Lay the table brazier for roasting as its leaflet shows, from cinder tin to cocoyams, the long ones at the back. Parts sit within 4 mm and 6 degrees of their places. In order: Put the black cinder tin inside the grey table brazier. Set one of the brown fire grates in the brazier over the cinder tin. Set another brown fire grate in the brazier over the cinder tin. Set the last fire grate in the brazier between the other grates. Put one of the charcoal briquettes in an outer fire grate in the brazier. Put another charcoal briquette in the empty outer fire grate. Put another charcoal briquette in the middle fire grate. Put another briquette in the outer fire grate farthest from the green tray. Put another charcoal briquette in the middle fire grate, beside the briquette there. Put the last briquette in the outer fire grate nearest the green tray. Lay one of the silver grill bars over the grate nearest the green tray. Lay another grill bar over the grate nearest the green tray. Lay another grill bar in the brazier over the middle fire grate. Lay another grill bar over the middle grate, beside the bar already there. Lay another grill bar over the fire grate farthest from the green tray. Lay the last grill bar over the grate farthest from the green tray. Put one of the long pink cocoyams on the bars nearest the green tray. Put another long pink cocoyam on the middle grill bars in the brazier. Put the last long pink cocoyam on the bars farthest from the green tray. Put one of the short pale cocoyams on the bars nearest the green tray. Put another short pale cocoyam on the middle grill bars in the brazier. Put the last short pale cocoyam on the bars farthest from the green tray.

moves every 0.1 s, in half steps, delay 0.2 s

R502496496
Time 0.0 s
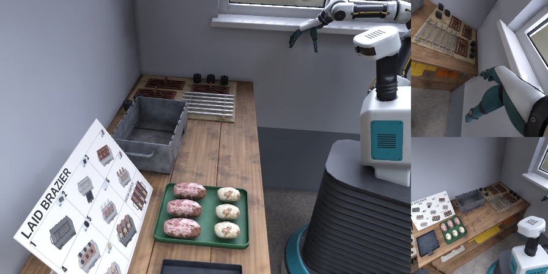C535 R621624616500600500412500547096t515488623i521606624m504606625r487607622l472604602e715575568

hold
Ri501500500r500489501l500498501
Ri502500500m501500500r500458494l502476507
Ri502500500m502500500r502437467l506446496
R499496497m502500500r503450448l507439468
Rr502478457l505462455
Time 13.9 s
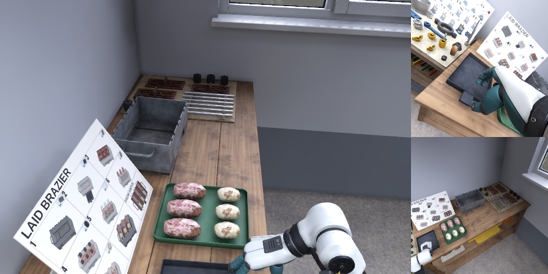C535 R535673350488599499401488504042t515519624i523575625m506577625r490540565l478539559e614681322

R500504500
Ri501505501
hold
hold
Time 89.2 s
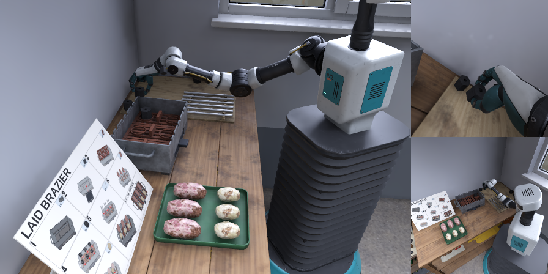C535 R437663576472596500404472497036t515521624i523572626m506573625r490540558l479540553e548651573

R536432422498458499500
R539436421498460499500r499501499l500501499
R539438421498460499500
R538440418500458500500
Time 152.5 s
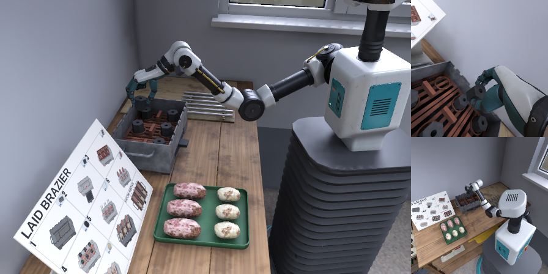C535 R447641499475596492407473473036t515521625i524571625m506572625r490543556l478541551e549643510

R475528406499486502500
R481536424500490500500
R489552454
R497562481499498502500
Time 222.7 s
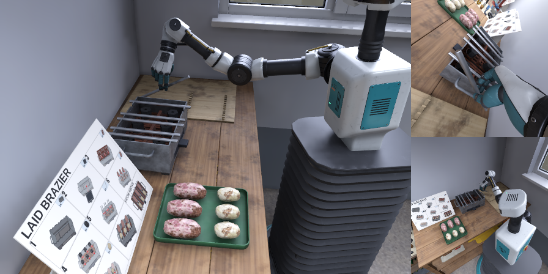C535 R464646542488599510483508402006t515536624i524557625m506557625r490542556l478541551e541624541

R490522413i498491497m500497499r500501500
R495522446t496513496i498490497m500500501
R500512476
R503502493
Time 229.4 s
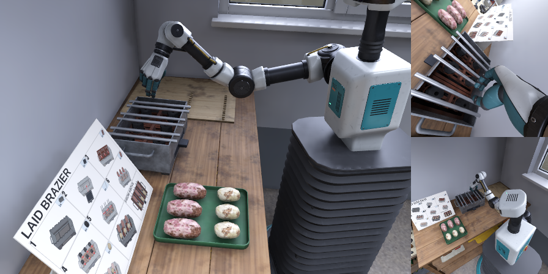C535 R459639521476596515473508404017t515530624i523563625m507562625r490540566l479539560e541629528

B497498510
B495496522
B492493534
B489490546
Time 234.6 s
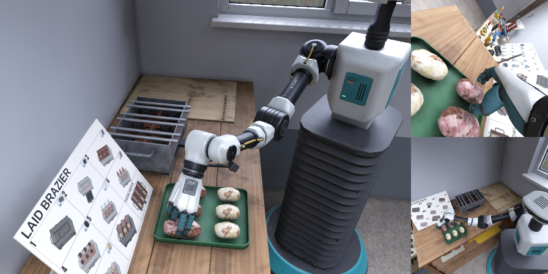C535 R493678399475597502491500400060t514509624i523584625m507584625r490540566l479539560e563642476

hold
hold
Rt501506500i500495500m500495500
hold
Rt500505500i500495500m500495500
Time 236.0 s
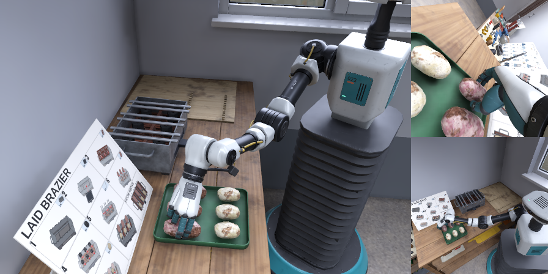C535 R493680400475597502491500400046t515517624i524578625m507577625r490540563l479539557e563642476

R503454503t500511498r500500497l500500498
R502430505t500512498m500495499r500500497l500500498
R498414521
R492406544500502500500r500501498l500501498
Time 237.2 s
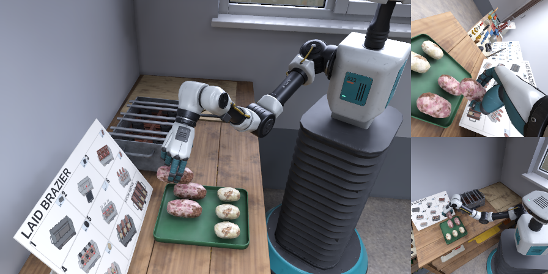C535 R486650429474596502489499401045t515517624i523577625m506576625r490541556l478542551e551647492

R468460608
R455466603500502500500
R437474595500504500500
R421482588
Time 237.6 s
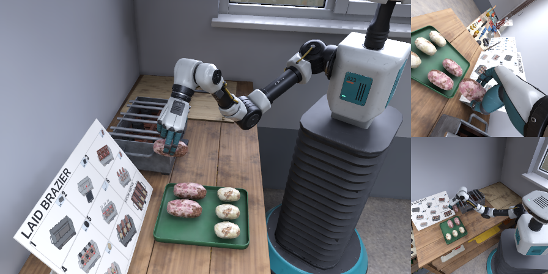C535 R479642452474597503488500401045t515517624i524577626m506576625r490543556l478542551e541646509

R412488577
R407492573
R404496570500502500500
R403502567
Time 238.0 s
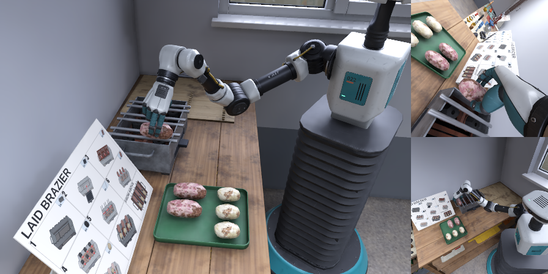C535 R465640466475597503487500401045t515517624i524577626m506576625r490543556l478542551e533638520

R418508558
R437514545
R462512527
R484506513
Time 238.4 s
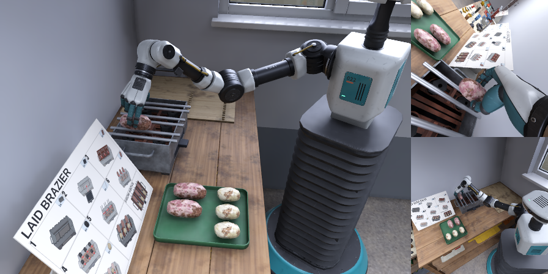C535 R447642478476597503486500401045t515517624i524577626m506576625r490543556l478542551e529626520

R498498504501502503500
hold
hold
hold
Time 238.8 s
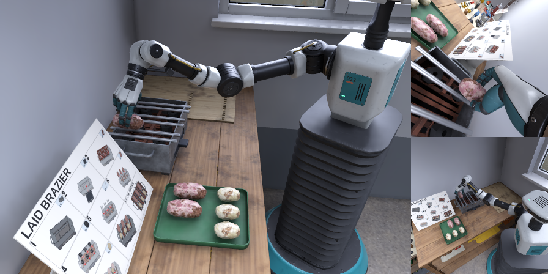C535 R443644481475597504485500401045t515517624i524577626m506576625r490543556l478542551e528624520

hold
hold
hold
R507494499
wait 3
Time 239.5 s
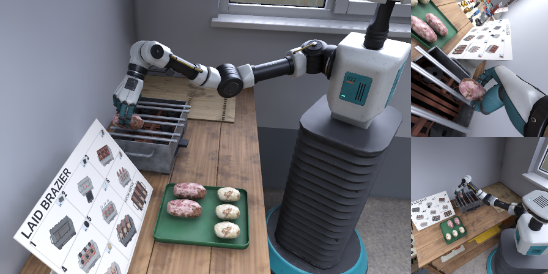C535 R443643481475597504485500401045t515517624i524577626m506576625r490543556l478542551e528624520

R504500502500498500500
R504508502t499511499i500494499
R504516500
R504522500
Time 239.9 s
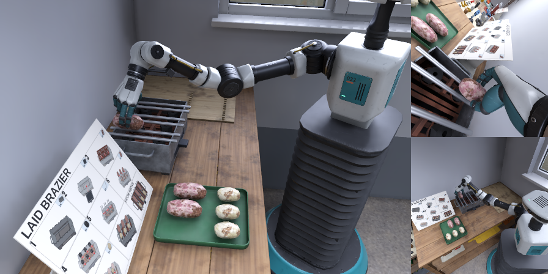C535 R443644481475597504486500401045t515517624i524576626m506576625r490543556l478542551e528624520

R504516500
R504506502
Rt501512498i499495499
hold
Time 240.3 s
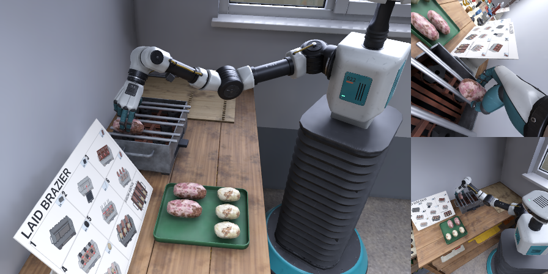C535 R443648481475597504486500401045t513516625i524576626m506576625r490543556l478542551e529626521

hold
Rt501506499i500497499m500497499
Rt500499500i500499500m500499500
Rt500498500i500502500m500502500
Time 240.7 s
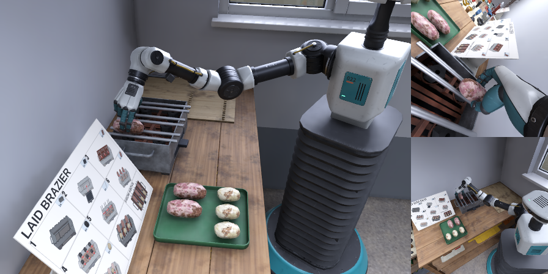C535 R443648481475597504486500401045t514516624i524576625m506576625r490543556l478542551e529626521

Rt500496500i500504500m500504500
Rt500494500i500507500m500508500r500499502l500499501
Rt501495500m500506500r500498506l501498505
R504498500t501498500i500503500m500503500r500498506l500499504
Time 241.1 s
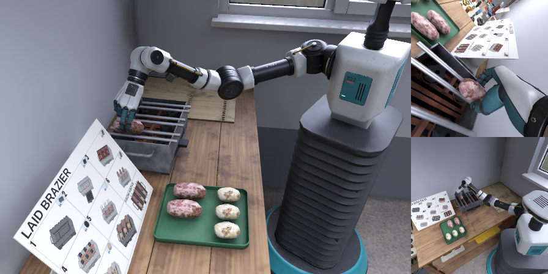C535 R443648481475597504486500401054t514512624i524581625m506580626r490543556l478541551e529626521

Rr500497504l501498504
R504490500r500499504l500499504
R506476501r500501503
R507458499r500501503l500501503
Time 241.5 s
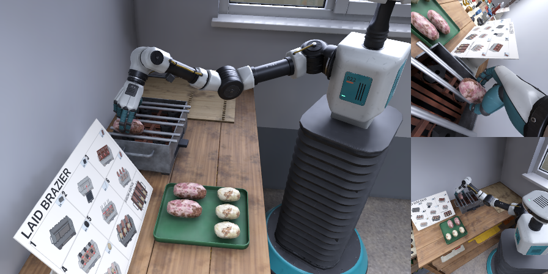C535 R443648481475597504486500401059t515510624i524584625m506584626r491539563l479539556e529626520

R513442495500500500500l501500502
R530440480503500499500
R561454459504498500500
R586472437507498499500
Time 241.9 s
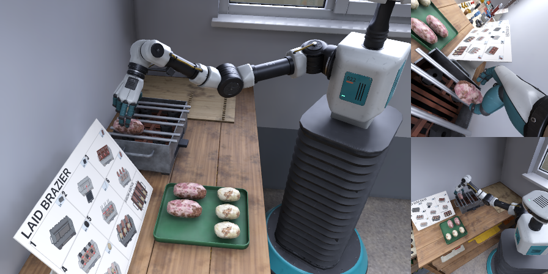C535 R445640479475597504486501401059t515510624i524584625m506584626r491540566l479539560e528623518

R601484424509498500500
R602494416512498498500
R599508412512496498500
R589526410514496497500
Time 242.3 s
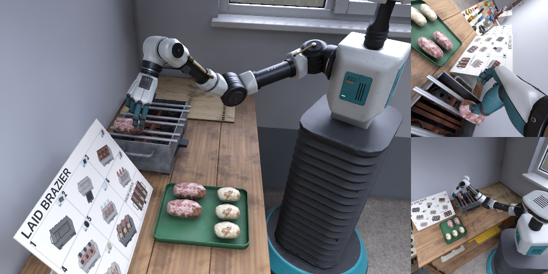C535 R462636466475596509487506401059t515510624i524584625m506584626r491540566l479539560e533633512

R577544407514498497500
R566556404514500497500
R558562405512500498500
R557566405509498500500
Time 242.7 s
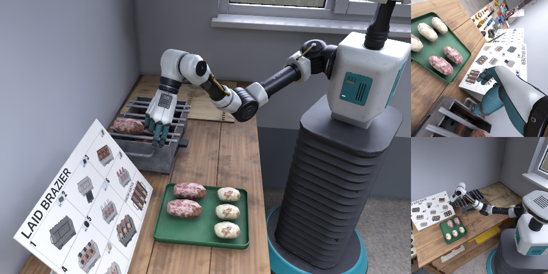C535 R476644449476596517489515402059t515510624i524584625m506584626r491540566l479539560e543639497

R556566406509498500500
R556568406506498501500
R555566408506498501500
R548566419506500501500
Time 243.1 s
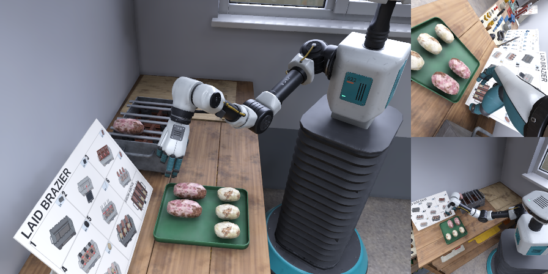C535 R486657431477595523490521403059t515510624i524584625m506584626r491540566l479539560e554641484

R538556438
R525538463502500501500
R513518484
R503502497
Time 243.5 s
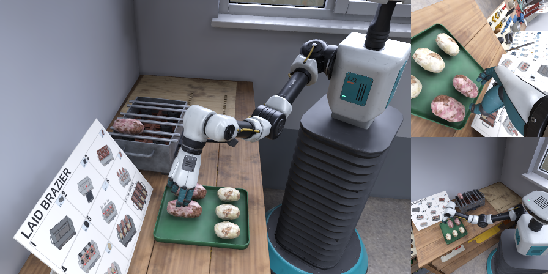C535 R494669418477594526490525404059t515510624i524584625m506584626r491540566l479539560e561641477

hold
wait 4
R501496503
hold
hold
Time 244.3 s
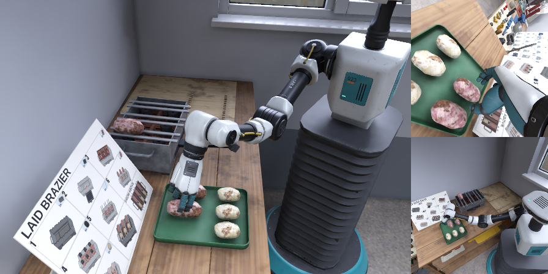C535 R494669417477594526490524404059t515510624i524584625m506584626r491540566l479539560e561642477

hold
R502524501i500501500m500501500
R502550501
R504562502
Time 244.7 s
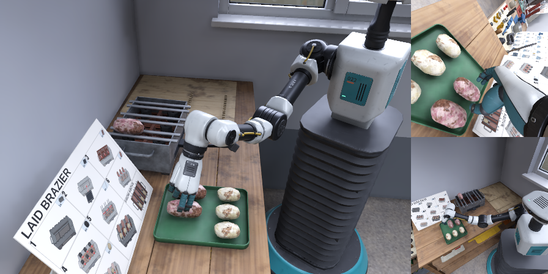C535 R494670417477594526490524403059t515510624i524584625m506584626r491540566l479539560e561642477

R502544501
R504524502
hold
hold
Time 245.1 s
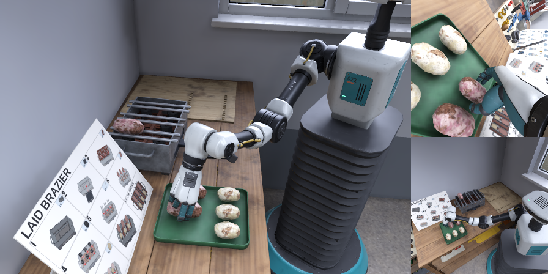C535 R494681418477594526490525404060t515510624i524584625m506584625r491540566l479539560e563645479

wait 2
Rt500505500i500495500m500495500
hold
Rt500505500i500495500m500495500
Rt500504500i500495500m500495500
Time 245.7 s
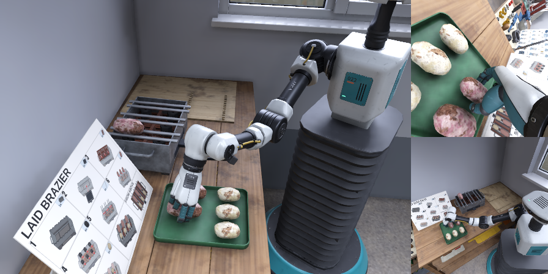C535 R494681418477594526490524404053t515513624i524581625m506581626r491540566l479539560e563646479

Rt500504500i500495500m500495500
Rt500501500i500499500m500499500
Rt501506499i499499500m500498499r499500499l500501499
Rt501511499i499497500m500497499r500500497l500500497
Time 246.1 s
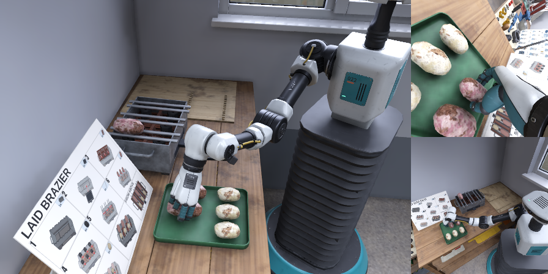C535 R494681418477594526490524404049t515514625i524578625m506578626r491540566l479539560e563646479

R502490501t501512498i499495499m500495498r500500497
R502476501t500512498i500493499m500493498r500500497l501500497
R501454503i500492499r500500497l501501497
R502430505r500500497
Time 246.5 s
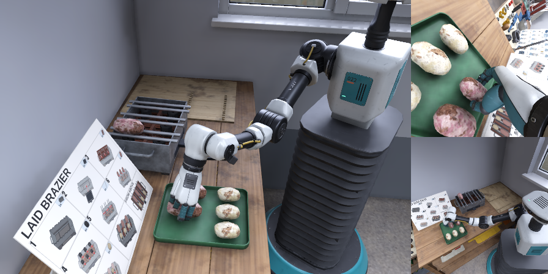C535 R494680418477594526490524404046t515517624i524578625m506577625r490540563l479539557e562645479

R496412520497500501500r500500497l500500498
R489404541i499494499r500500497l500500498
R478404565497500501500
R476412581496502500500
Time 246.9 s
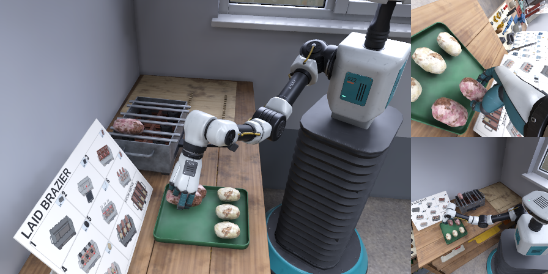C535 R492666421476594525490523403045t515517624i524577625m507577625r491540559l479540554e560643479

R471422592496502500500r499501499l500501499
R471430597494502499500
R470434598493502501500
R471438603491502500500r500501499l500501499
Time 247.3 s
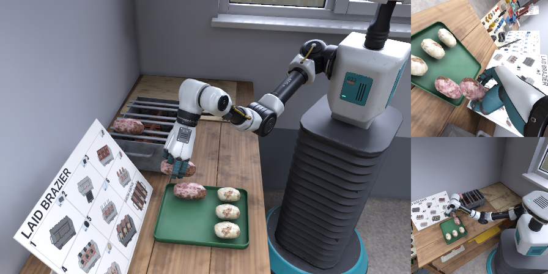C535 R486649440476595521489519402045t515517624i524577625m506577625r490541557l479541552e552643488

R472444605491502500500
R472452610491500500500
R473464613494500499500r500502499
R472472614494500499500
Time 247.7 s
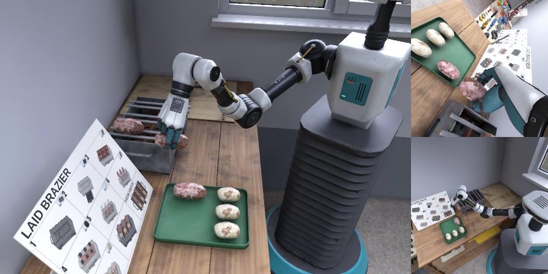C535 R481641457475596516488514402045t515517624i524577625m506577625r490541557l478542551e541644505

R475474609
R478478597496502500500
R488484569
R496490535
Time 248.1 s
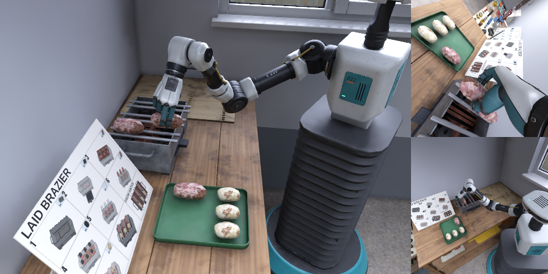C535 R475636479475596513488510401045t515517624i524577625m506577625r490543556l478542551e533641529

hold
R503496499
hold
hold
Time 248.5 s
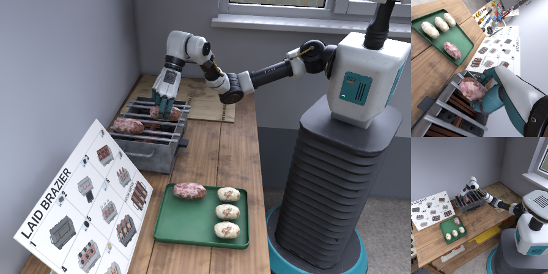C535 R474636482476596513488510401045t515517624i524577625m506577625r490543556l478542551e532640536

hold
hold
R502496501
hold
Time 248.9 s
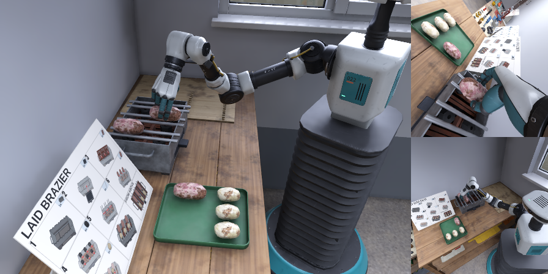C535 R474636482476596513487510401045t515517624i524577625m506577625r490543556l478542551e532640536

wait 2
R504496502
hold
Re503494508
R504496500e507488509
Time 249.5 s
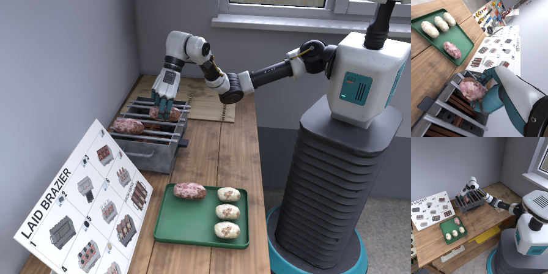C535 R474636482476596513487510401045t515517624i524577625m506577625r490543556l478542551e532640536

Re510482511
R504498500e512482512
Re514478513
Re516474513
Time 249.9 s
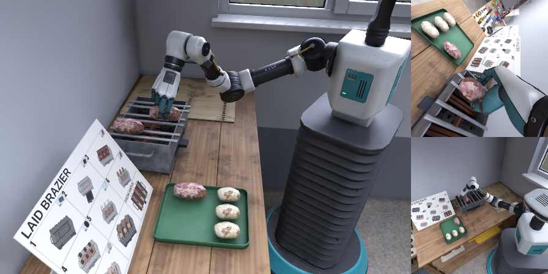C535 R474636482476596513487510401045t515517624i524577625m506577625r490543556l478542551e534637538

Re518472514
Re518472514
Re517472512
Re517470512
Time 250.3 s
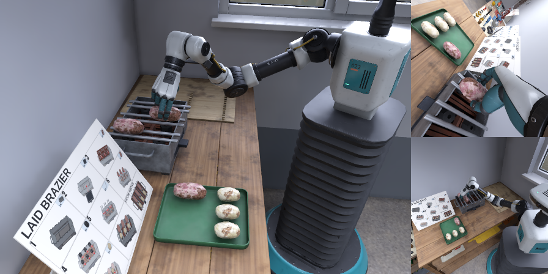C535 R474636482476596513487510401045t515517624i524577625m506577625r490543556l478542551e537632540

Re515472511
R502494501e513472510
Re512476507
Re508480506
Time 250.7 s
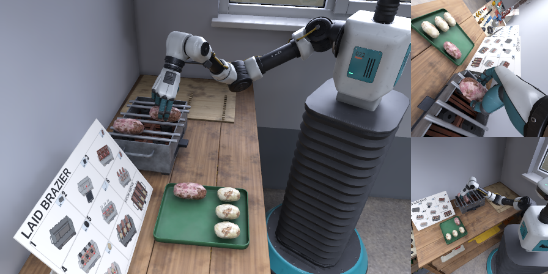C535 R474636482476596513487510401045t515517624i524577625m506577625r490543556l478542551e541627541

R504494500e507484505
Re504490506
hold
hold
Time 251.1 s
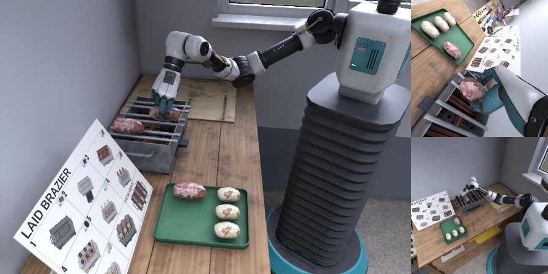C535 R474637482476596513487510401045t515517624i524577625m506577625r490543556l478542551e542624542

hold
hold
hold
R494490519497500501500
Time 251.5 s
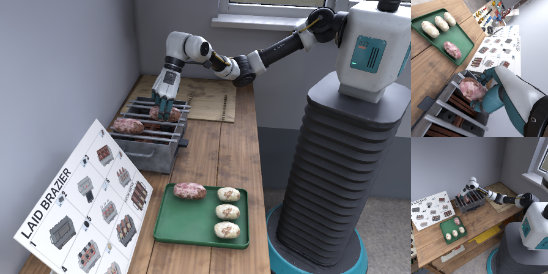C535 R474637482476596513487510401045t515517624i524577625m506577625r490543556l478542551e542624542

R482490540495502502500
R462490567493502501500
R448494575491500500500
R431500573491500500500
R423510562491500500500
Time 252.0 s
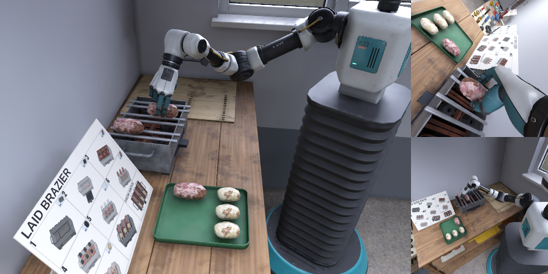C535 R468636492475596509487506401045t515517624i524577625m506577625r490543556l478542551e540618554

R419518552493502501500
R422524545495502502500
R440530533
R463528521499502502500
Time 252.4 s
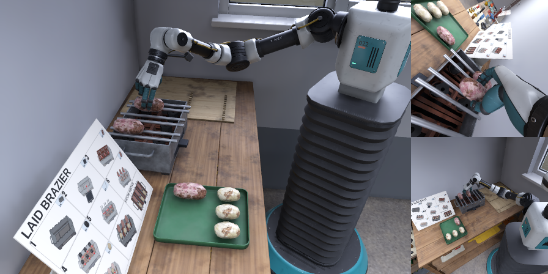C535 R454639502475597505486501401045t515517624i524577625m506577625r490543556l478542551e537613552

R485516509
R498502506
hold
R504494500
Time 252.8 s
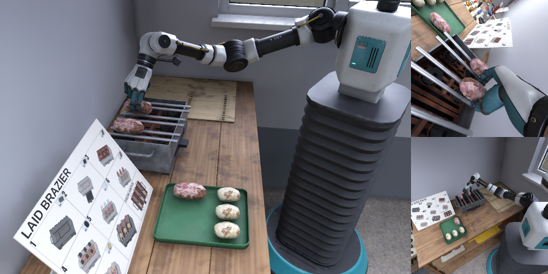C535 R446645506475597504485500401045t515517624i524577625m506577625r490543556l478542551e535611548

hold
hold
hold
hold
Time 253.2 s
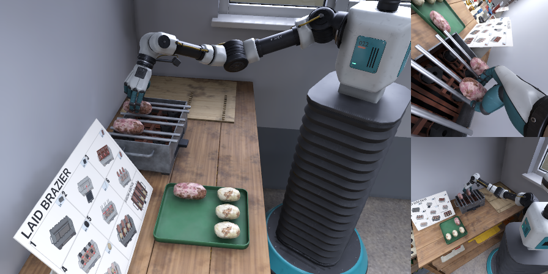C535 R446645506475597504485501401045t515517624i524577625m506577625r490543556l478542551e535611547

hold
R507492499
hold
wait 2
R504500502
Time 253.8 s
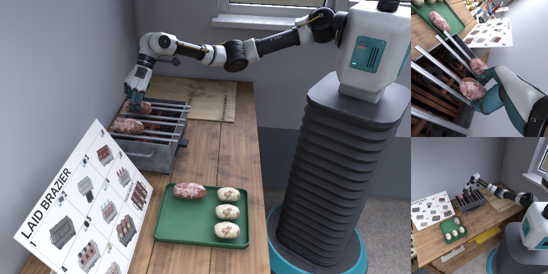C535 R447644505475597504485500401045t515517624i524577625m506577625r490543556l478542551e536611548

R504506502
R506518501
R506522501
R506518501i500494500m499495500
hold
